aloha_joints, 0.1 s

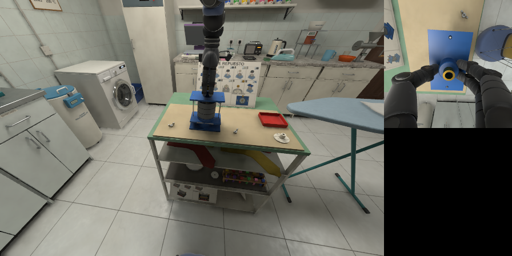R joints 139 14 -122 96 -67 45 -10, 744 -7 217, -1 0 -100, -100 4 1, 36, tips 0 -30 176, 15 28 178, -15 28 178. Torso joints 457. Base. Camera 142 6 464, 77 8 -63, 11 -99 0
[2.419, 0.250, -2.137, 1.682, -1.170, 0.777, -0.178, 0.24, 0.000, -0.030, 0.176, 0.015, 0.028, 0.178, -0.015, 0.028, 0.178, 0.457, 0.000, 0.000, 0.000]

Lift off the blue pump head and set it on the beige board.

[2.454, 0.237, -2.139, 1.643, -1.202, 0.827, -0.219, 0.14, 0.000, -0.007, 0.167, 0.015, 0.010, 0.172, -0.015, 0.010, 0.172, 0.458, 0.000, 0.000, 0.000]
